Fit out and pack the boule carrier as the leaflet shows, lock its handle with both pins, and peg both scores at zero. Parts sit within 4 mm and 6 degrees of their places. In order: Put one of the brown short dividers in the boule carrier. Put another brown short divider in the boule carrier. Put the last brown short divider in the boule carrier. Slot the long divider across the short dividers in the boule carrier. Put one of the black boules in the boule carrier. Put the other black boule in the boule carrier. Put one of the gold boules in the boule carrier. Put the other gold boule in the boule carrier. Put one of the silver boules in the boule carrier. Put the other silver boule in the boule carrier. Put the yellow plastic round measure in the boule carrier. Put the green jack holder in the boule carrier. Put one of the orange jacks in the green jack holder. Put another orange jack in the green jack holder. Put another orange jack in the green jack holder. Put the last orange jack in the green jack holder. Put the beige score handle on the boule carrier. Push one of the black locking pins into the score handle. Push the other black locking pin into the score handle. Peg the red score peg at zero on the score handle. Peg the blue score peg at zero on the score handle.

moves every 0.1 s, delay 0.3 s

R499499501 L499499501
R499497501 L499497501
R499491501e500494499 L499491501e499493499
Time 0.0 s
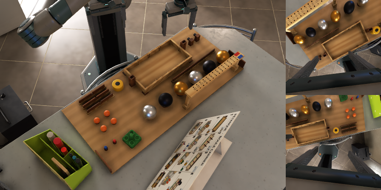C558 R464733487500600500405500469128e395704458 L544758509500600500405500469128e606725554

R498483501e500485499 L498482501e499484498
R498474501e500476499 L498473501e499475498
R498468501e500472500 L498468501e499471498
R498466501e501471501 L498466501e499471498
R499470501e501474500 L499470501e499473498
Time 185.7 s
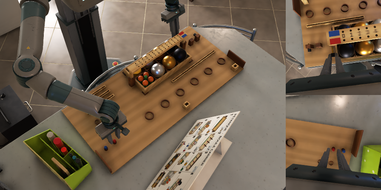C558 R469802384500600500424500435030e393716419 L547797536517597480424500435014e579729623

L500501500
hold
hold
hold
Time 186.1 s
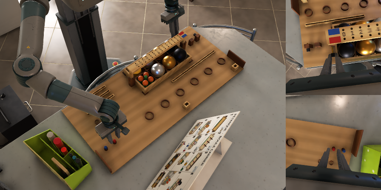C558 R469802385500600500424500435030e393716419 L547799536517597480424500435014e579730623

L499499501
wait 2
L500499500
L501500499499501499500
L502500497498501498500
L503500496
L503499496
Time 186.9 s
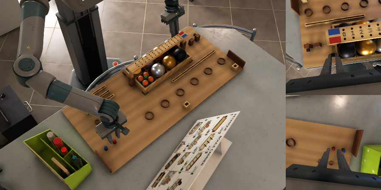C558 R469802385500600500424500435030e393716419 L547799536517597480424500435014e579730623

L504499495
L504499495
L504499495
L503499496
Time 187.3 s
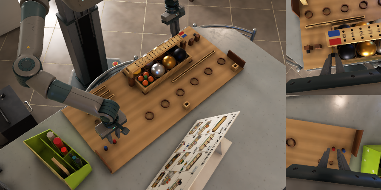C558 R469802385500600500424500435030e393716419 L549800535518596478423500436014e579731623

L503499496
L503499496
L504499495
L504499495
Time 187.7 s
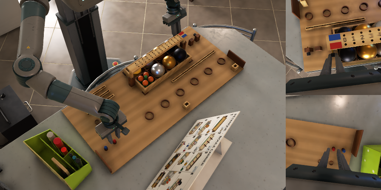C558 R469802385500600500424500435030e393716419 L550799533518596478423500436014e579731622

L504499495
L504499496
L504499496
L503499497
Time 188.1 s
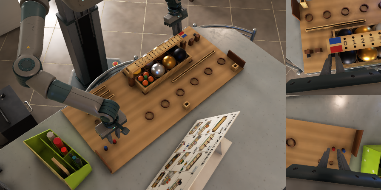C558 R469802385500600500424500435030e393716419 L552800531518596478423500436014e579731621

L501499498
hold
hold
L500499500500500500514
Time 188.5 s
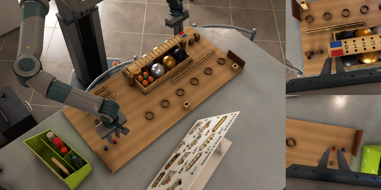C558 R469802385500600500424500435030e393716419 L553800530518596478423500436014e579731620

L499499501500500500507
hold
L498498502
L496494505
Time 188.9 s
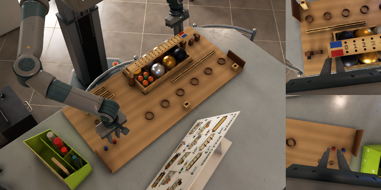C558 R469802385500600500424500435030e393716419 L553799530518596478423500436028e579731620

L494489508
L491482511
L491479514
L503481518
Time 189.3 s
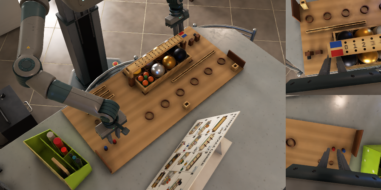C558 R469802385500600500424500435030e393716419 L553799530518596479423500436021e579730621

L518488522499500499500
L535497527
L544504531498499499500
L548509532498499499500
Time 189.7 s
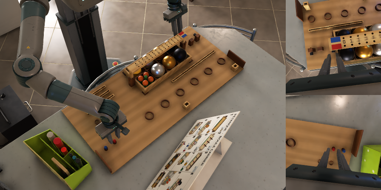C558 R469802385500600500424500435030e393716419 L551793534518596478423500436021e579728624

L546511530498499498509
L534512522
L520512513
L508509506
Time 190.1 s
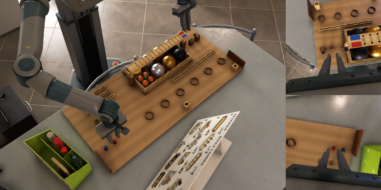C558 R469801385500600500424500435030e393716419 L567794546519595476424500435021e574720645

L503506502
L500503501
hold
hold
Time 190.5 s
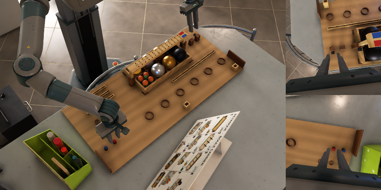C558 R469802385500600500424500435030e393716419 L574798550520595476424500435030e572719650

hold
hold
hold
hold
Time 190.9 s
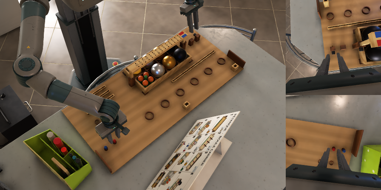C558 R469802385500600500424500435030e393716419 L575799550521595476424500435030e572720650

L498499499
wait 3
L500503500e502499496
L501508499
L502513497
L503516496
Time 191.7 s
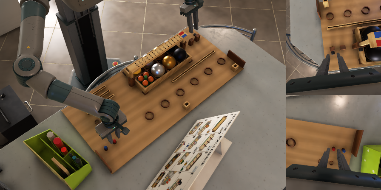C558 R469802385500600500424500435030e393716419 L574799550521595476424500435030e572720649

L503516496
L502513497
hold
hold
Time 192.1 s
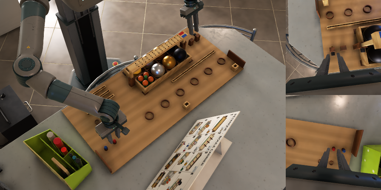C558 R469802385500600500424500435030e393716419 L575803549521595476424500435030e573721648

hold
L499499501500501500470
hold
hold
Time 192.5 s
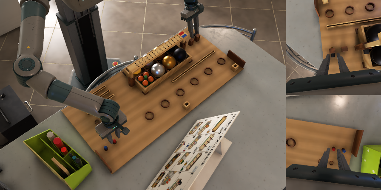C558 R469802385500600500424500435030e393716419 L576807548521595476424500435030e573722646

hold
hold
hold
L495499505
L491500510
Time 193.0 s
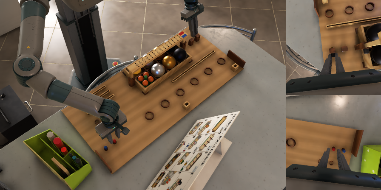C558 R469802385500600500424500435030e393716419 L576807548520595476423500436014e573722647

L487500515
L485500517
L486499516
L489496512
L491485506
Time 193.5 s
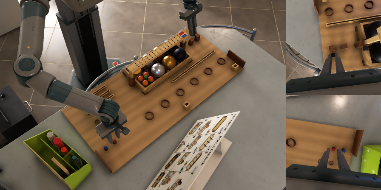C558 R469802385500600500424500435030e393716419 L573807552520595476423500436014e572721650

L492472499
L485460489
L475456480
L464462471501500500500
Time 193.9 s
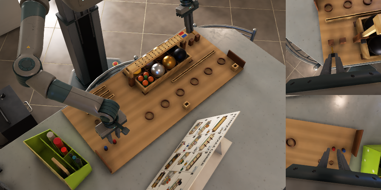C558 R469802385500600500424500435030e393716419 L570804555520595476423500436014e571719653

L456472465501500501500e520514441
L451484460e521517429
L450492459501500501500
L449497459
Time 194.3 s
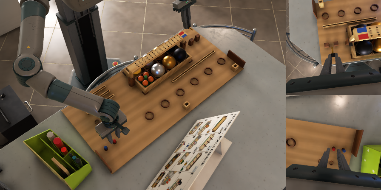C558 R469801385500600500424500435030e393716419 L563792549520595476423500436014e574720647

L448499459501500501500
L448500459
L448500459
L449500459500500501500e487516415
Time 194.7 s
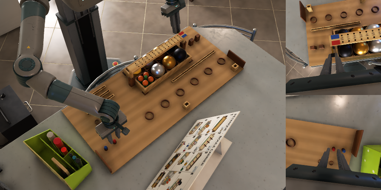C558 R469802385500600500424500435030e393716419 L546788535519595477423500436014e580726621

L449500459e483505415
L449500459501500501500e481494417
L448500459e478482418
L449500460e474482424
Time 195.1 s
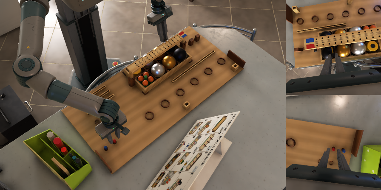C558 R469802385500600500424500435030e393716419 L526788518519596478424500435014e577735582

L449500460e470478428
L449500460500500501500e467485435
L449499460500500502500e461492440
L449501460
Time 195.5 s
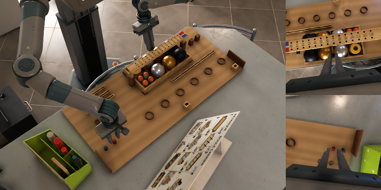C558 R469802384500600500424500435030e393716419 L508788503518596479424501435014e568729554

L451503461
L455512464500501501500
L461520469
L474524480
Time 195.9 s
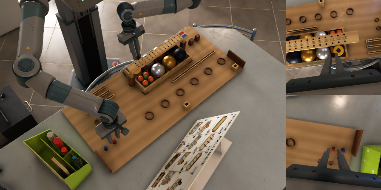C558 R469802384500600500424500435030e393716419 L492789490517596480424500435014e558727537

L487522491
L496515498
L499508501
L500503501
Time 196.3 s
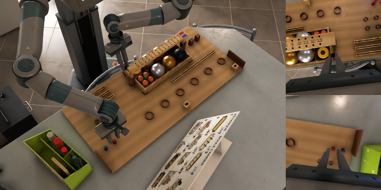C558 R469802384500600500424500435030e393716419 L478795478517597481423501436014e544732525

L500502502
hold
hold
hold
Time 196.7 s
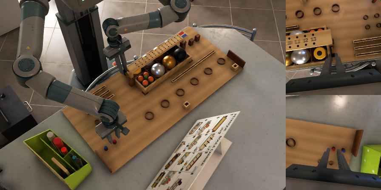C558 R469802385500600500424500435030e393716419 L477799477516597480423500436014e543735525

hold
hold
hold
hold
L501499502
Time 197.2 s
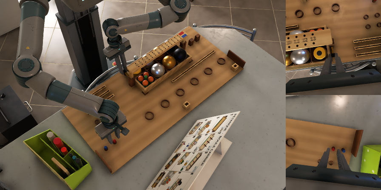C558 R469802384500600500424500435030e393716419 L477799477516597480423500436014e543735525

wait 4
L502499500499500499500
L504499499498501498500
L504499498e502495500
L504499498
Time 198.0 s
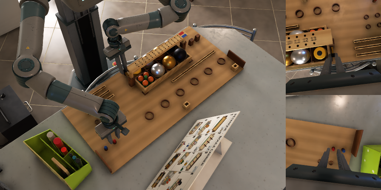C558 R469802384500600500424500435030e393716419 L477799477517597480423500436014e543735525

L504499497
L504499497
L505499496
L505499496
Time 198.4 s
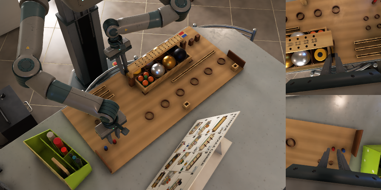C558 R469802384500600500424500435030e393716419 L479799476518596478423500436014e544734525

L504499496
L504499497
L504499497
L504499497
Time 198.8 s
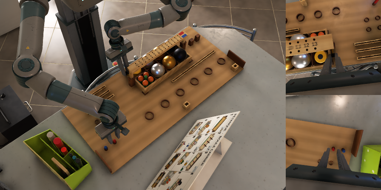C558 R469802384500600500424500435030e393716419 L480799474518596478423500436014e545733526

L504499497
L504499497
L504499496
L504499496
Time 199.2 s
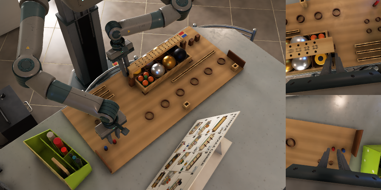C558 R469802384500600500424500435030e393716419 L482799473518596478423500437014e545733526

L504499497499500500500
L504499497
hold
hold
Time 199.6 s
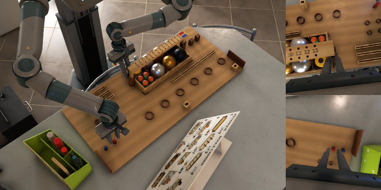C558 R469802384500600500424500435030e393716419 L483799471518596478423500436014e546733526

hold
hold
R500506501
R500513501
R500518502
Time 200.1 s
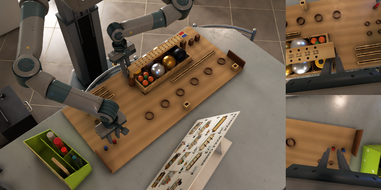C558 R469802385500600500424500435030e393716419 L484799471518596478423500437014e546733527

R500517502
R500511501
R500505501
hold
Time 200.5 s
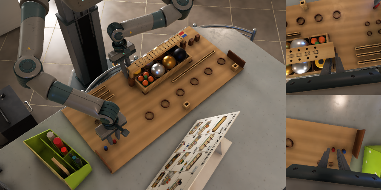C558 R469806385500600500424500435030e394719419 L484799471518596478423500437014e546733527

R500499502499500500470
hold
hold
hold
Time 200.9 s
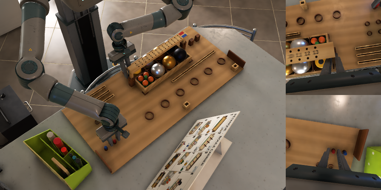C558 R469809385500600500424500435030e394720419 L484799471518596478423500437014e546733527

R500499501
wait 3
L501499501500500499514
L500499501500500500507
L500500502
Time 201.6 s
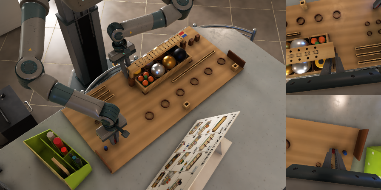C558 R469809385500600500424499435012e394720419 L484799471518596478423500437014e546733527

R500497501 L499499503
R500491501 L495494504499500500500
R501484504 L492488508
R508475515 L490481512
